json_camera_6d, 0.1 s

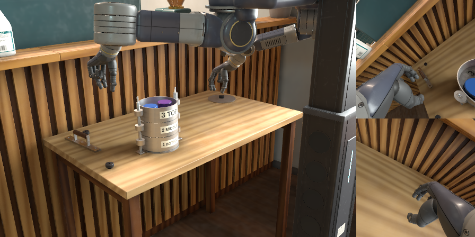R 178 -133 1687, -14 97 22, -63 -26 74, 44, tips 15 17 124, 24 76 125, 6 76 126, -10 40 66, -22 40 59. L -239 -110 1264, 3 94 34, 67 24 -70, 44, tips 15 -17 124, 24 -76 125, 6 -76 126, -10 -41 66, -21 -39 60. Base. Camera 579, -2 -94 -34
{"right": {"position": [0.178, -0.133, 1.687], "rotation": [-0.769, 0.038, -0.639, -0.625, -0.258, 0.737], "gripper": 0.044, "thumb": [0.015, 0.017, 0.124], "index": [0.024, 0.076, 0.125], "middle": [0.006, 0.076, 0.126], "ring": [-0.010, 0.040, 0.066], "little": [-0.022, 0.040, 0.059]}, "left": {"position": [-0.239, -0.110, 1.264], "rotation": [0.742, -0.248, 0.623, 0.670, 0.239, -0.703], "gripper": 0.044, "thumb": [0.015, -0.017, 0.124], "index": [0.024, -0.076, 0.125], "middle": [0.006, -0.076, 0.126], "ring": [-0.010, -0.041, 0.066], "little": [-0.021, -0.039, 0.060]}, "base": [0.000, 0.000, 0.000]}

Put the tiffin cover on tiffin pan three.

{"right": {"position": [0.211, -0.140, 1.740], "rotation": [-0.759, 0.109, -0.643, -0.646, -0.257, 0.719], "gripper": 0.044, "thumb": [0.015, 0.017, 0.124], "index": [0.024, 0.076, 0.125], "middle": [0.006, 0.076, 0.126], "ring": [-0.010, 0.040, 0.065], "little": [-0.021, 0.039, 0.058]}, "left": {"position": [-0.239, -0.110, 1.264], "rotation": [0.742, -0.248, 0.623, 0.670, 0.240, -0.703], "gripper": 0.044, "thumb": [0.015, -0.017, 0.124], "index": [0.024, -0.076, 0.125], "middle": [0.006, -0.076, 0.126], "ring": [-0.010, -0.041, 0.066], "little": [-0.022, -0.039, 0.059]}, "base": [0.000, 0.000, 0.000]}
